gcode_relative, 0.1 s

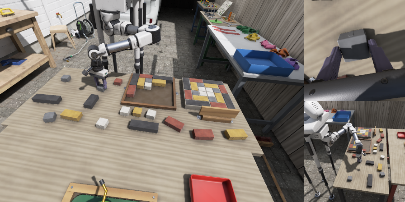R 606 3 836, 0 0 -100, -30 -95 0, 49. Base. Camera 1328 365 1405, -74 -2 -68, -9 99 6

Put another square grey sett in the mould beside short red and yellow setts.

G91 G1 X0.0 Y0.0 Z5.0 A0.0 B0.0 C0.0 S38.9
